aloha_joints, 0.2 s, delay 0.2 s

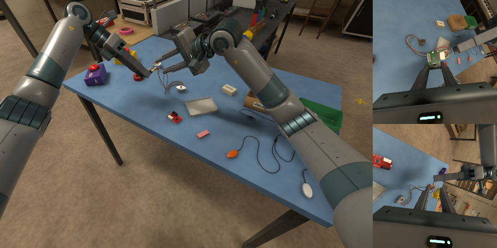R joints 61 22 -40 105 -122 73 -88, 721 17 210, 51 67 -54, 24 49 84, 33. L joints 72 20 -39 62 -91 99 -10, 750 93 160, -6 -66 -75, -72 -49 49, 39. Torso joints 686. Camera 136 -8 530, 67 -7 -74, -10 -99 0
[1.264, 0.344, -0.679, 1.078, -1.586, 1.732, -0.179, 0.30, 1.061, 0.380, -0.707, 1.837, -2.121, 1.281, -1.539, 0.26, 0.686]

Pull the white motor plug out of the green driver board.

[1.263, 0.344, -0.675, 1.080, -1.583, 1.728, -0.165, 0.23, 1.057, 0.372, -0.710, 1.833, -2.132, 1.278, -1.538, 0.26, 0.686]
